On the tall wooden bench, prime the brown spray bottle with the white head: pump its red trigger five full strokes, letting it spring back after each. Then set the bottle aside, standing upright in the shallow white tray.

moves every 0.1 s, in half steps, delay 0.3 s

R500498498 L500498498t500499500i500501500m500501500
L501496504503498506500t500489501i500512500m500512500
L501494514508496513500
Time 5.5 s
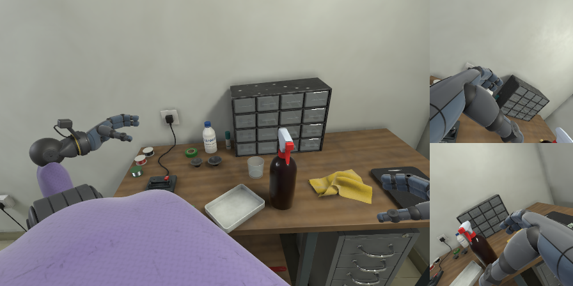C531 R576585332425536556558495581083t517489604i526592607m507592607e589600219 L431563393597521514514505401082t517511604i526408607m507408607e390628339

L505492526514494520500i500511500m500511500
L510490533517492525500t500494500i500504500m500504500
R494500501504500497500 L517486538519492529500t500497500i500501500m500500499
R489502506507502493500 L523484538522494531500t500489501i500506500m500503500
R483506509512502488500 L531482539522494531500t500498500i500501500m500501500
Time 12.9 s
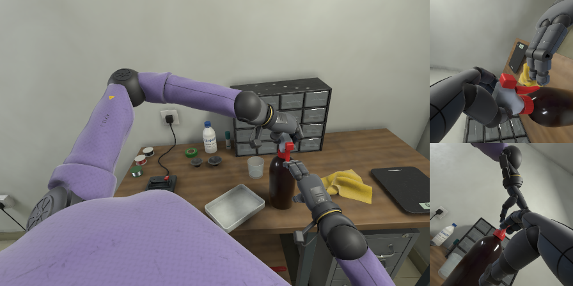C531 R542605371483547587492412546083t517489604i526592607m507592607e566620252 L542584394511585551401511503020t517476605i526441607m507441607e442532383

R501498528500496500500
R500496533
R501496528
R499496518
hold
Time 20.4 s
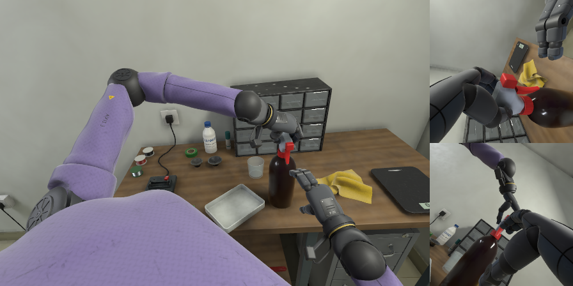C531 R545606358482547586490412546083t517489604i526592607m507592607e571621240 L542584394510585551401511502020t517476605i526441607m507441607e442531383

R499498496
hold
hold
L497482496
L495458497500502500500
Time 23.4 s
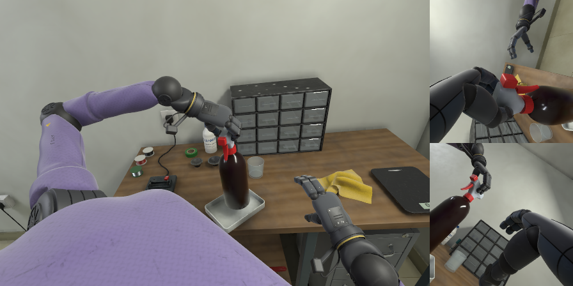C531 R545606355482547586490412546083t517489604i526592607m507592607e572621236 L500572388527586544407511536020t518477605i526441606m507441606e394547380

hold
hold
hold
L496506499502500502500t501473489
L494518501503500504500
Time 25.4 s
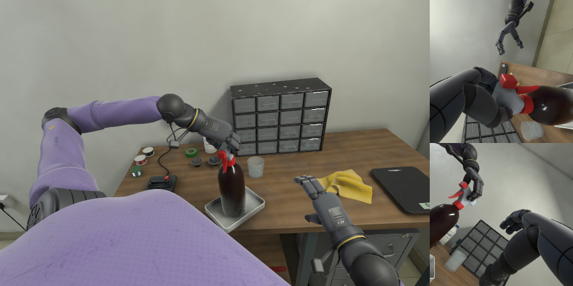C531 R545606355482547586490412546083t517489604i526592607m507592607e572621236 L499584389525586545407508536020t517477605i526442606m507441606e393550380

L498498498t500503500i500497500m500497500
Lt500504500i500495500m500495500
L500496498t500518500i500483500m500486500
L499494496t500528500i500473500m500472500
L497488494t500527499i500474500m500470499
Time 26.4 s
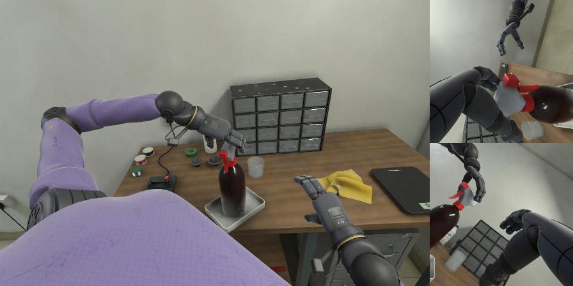C531 R545606355482547586490412546083t517489604i526592607m507592607e572621236 L498580389525586545407508536082t517510604i526408606m507408606e393549380

L492440479e504488499
L493448483
R500496498 L494458487
L494470491
L497484492
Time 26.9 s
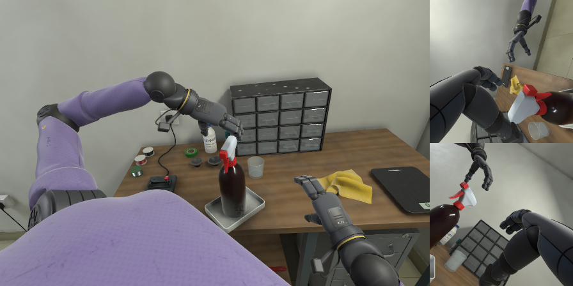C531 R545606355482547586490412546083t517489604i526592607m507592607e572621236 L496568385525586545407508536082t517511604i526408607m507408607e392547379

hold
hold
hold
hold
hold
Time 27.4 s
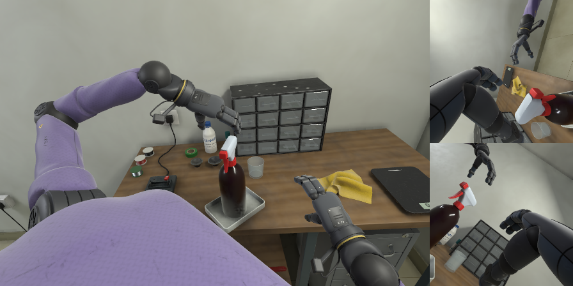C531 R545606355482547586490412546083t517489604i526592607m507592607e572621236 L495563383525586545407508536082t517511604i526408607m507408607e393545378

hold
hold
hold
hold
hold
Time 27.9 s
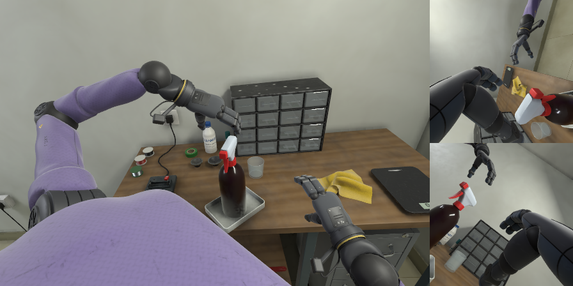C531 R545605355482547586490412546083t517489604i526592607m507592607e572621236 L495563383525586545407508536082t517511604i526408607m507408607e393545378

done
